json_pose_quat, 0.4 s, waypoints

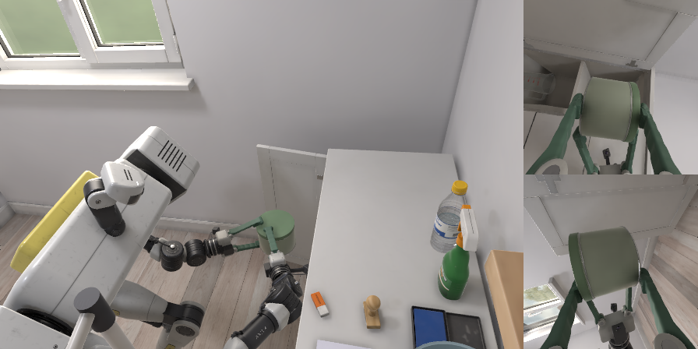R 446 368 590, -40 88 -25, 10 -23 -97, 108. L 398 418 588, 86 50 0, 0 1 100, 107. Camera 729 -461 1644, -24 73 -64, 97 23 -11
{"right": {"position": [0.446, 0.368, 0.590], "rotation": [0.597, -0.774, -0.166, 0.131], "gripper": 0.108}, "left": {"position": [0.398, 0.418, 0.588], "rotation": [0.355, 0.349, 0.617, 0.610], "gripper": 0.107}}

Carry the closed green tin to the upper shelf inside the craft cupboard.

{"right": {"position": [0.476, 0.421, 0.562], "rotation": [0.599, -0.795, -0.064, 0.073], "gripper": 0.087}, "left": {"position": [0.441, 0.479, 0.562], "rotation": [0.414, 0.426, 0.584, 0.554], "gripper": 0.087}}
